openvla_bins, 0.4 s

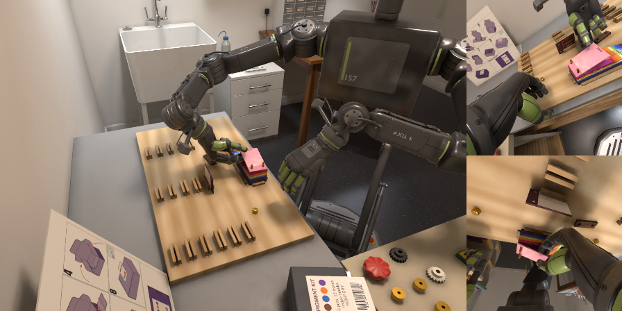R 25 -8 898, 98 11 18, -21 64 74, 13, tips 15 33 125, 24 61 125, 6 61 125, -10 41 64, -22 39 59. L 160 67 809, -6 72 69, 91 -24 33, 35, tips 15 -22 125, 21 -71 125, 4 -72 126, -12 -73 122, -27 -75 109. Base. Camera 618, 0 -81 -59

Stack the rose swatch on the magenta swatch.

114 119 137 122 119 140 36 128 128 128 128 128 128 128 128 128 128 127 129 128 128 128 128 128 128 128 128 128 93 128 128 128 128 128 128 128 128 128 128 128 128 128 128 128 128 128 128
